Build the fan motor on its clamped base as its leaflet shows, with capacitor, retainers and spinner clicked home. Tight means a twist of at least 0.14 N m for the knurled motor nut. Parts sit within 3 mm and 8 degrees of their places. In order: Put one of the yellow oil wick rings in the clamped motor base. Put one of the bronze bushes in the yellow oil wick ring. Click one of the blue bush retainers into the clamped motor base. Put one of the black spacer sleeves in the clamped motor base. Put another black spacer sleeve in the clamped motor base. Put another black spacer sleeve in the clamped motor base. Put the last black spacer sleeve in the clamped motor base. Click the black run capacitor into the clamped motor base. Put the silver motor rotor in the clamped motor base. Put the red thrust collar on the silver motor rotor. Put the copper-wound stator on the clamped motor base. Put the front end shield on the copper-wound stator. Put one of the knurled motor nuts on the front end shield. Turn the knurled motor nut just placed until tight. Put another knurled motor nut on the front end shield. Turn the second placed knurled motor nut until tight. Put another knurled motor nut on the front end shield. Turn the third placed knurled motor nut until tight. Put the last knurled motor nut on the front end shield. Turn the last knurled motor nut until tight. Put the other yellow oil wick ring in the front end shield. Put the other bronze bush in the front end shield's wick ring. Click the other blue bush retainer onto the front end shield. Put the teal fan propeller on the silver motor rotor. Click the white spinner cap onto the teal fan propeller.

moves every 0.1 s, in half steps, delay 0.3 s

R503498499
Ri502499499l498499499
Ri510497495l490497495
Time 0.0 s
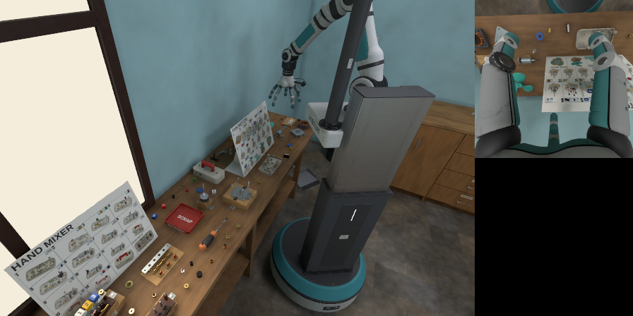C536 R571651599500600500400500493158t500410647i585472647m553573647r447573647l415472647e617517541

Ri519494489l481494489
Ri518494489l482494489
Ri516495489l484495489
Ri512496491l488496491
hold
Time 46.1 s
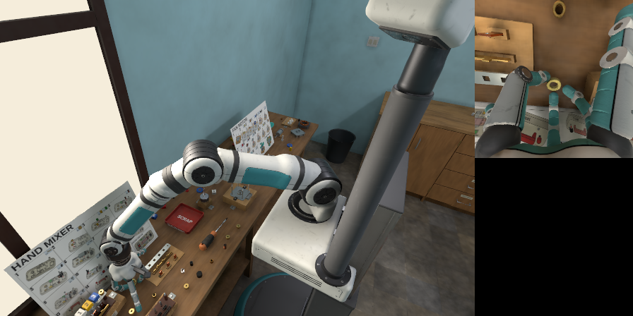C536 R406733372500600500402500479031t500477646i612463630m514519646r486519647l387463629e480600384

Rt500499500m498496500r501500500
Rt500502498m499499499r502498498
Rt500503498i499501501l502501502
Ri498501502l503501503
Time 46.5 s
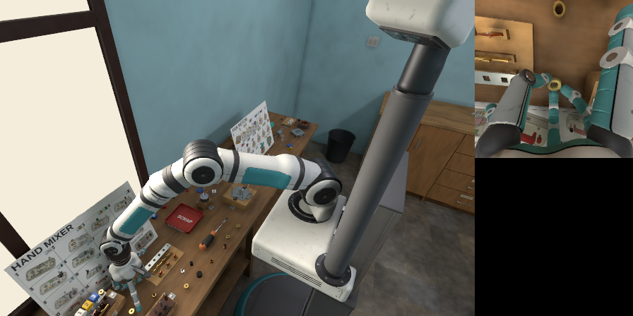C536 R406732372500600500402500479023t500481647i612463630m512517647r489515647l387463629e480599384

Rr501498499
Ri499500501m499498499l502501502
hold
hold
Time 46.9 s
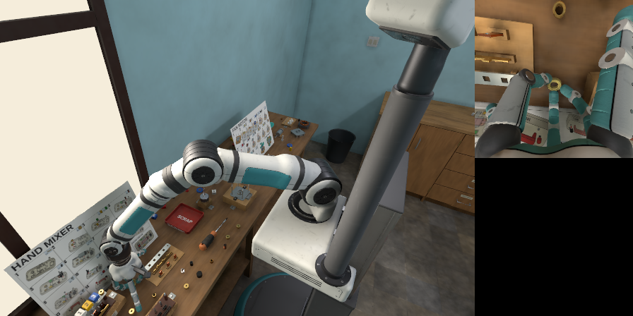C536 R406733372500600500402500479022t500481646i610464632m511517646r489515646l389464631e480600384

R502490501
R502480501
R502474501
R504470501
R504464501
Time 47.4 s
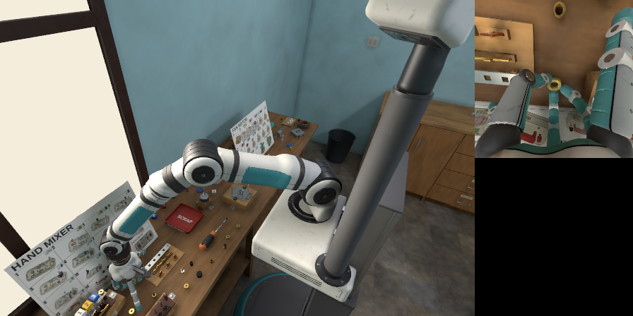C536 R406732372500600500402500479022t500481646i609464633m512516646r489515646l391465632e480599384

R502454501
R503440499
R510428501
R536420506500496500500
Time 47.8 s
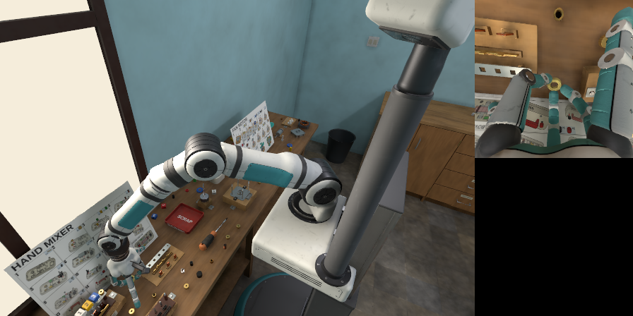C536 R406725372500600500402500479022t500481646i609464633m512516646r489515646l391465632e482594384

R568422513500494500500
R597448521500494500500
R616478532501492498500
R613492552501492498500
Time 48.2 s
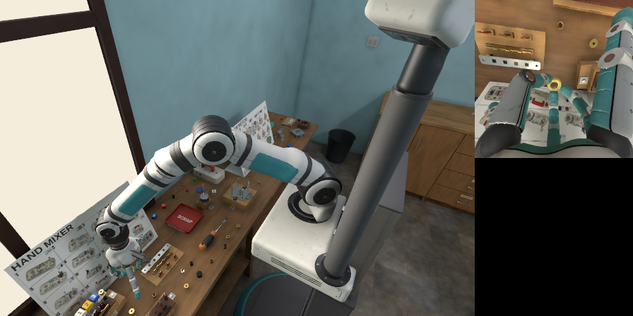C536 R411709373499600500403499477022t500481646i609464633m511516646r489515646l391465632e487582385

R602494573501492498500
R590494590501492498500
R579494601500490500500
R575494606500490500500
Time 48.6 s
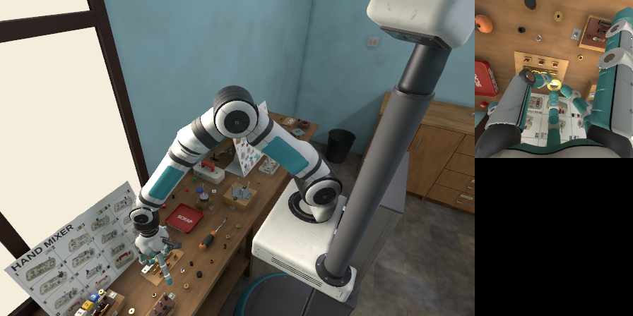C536 R435704382499600500404499471022t500481646i609464633m512516646r489515646l391465632e500565388

R575494606501492498500
R574494606501492498500
R572492605501490498500
R574492606503490499500
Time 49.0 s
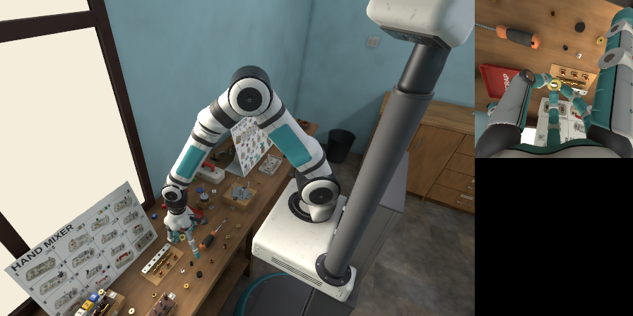C536 R453703404499600500407499465022t500481646i609464633m511516646r489515646l391465632e509556399

R574494606503490499500
R574494606502492501500
R573494608502492501500
R573494608503492499500
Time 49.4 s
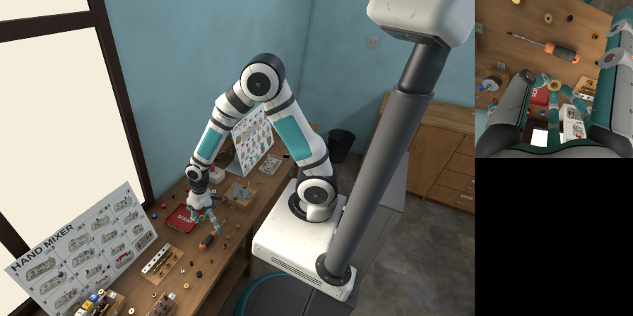C536 R469702428499600500409499458022t500481646i609464633m511516646r489515646l391465633e518552410

R574494606501492498500
R575492608501492498500
R573492608503492499500
R569494600503494499500
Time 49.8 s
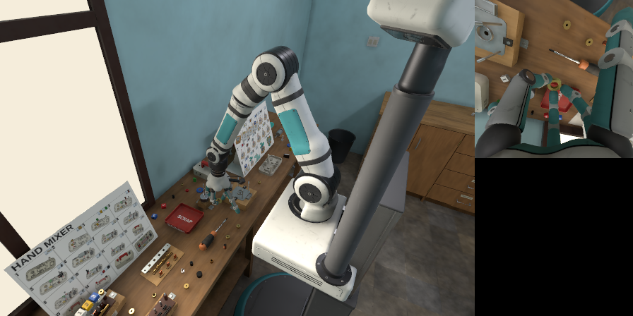C536 R485701451499600499412499452022t500482646i609464633m511516646r489515646l391465633e526550421

R562494591503496499500
R549496572503496499500
R535496552
R518498527
